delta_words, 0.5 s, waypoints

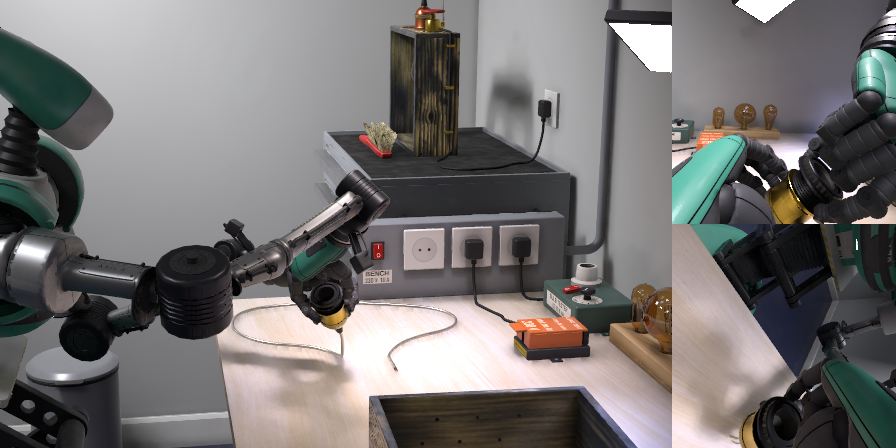R -16 537 1704, 23 79 57, -97 25 6, 30, tips 15 15 124, 15 77 125, 6 45 63, -10 42 56, -22 42 51. L -9 565 1730, 39 57 -72, -90 39 -18, 40, tips 15 -19 124, 21 -73 125, 4 -75 125, -12 -68 122, -28 -70 109. Camera 1455, 0 24 97, 100 0 0

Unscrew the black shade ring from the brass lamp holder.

R up 1 tipaway 0 open 4t500497500i500503500m500500500r500499500l501500500 L right 0 close 15t501479495i500513497m500505499r500500500l500500500
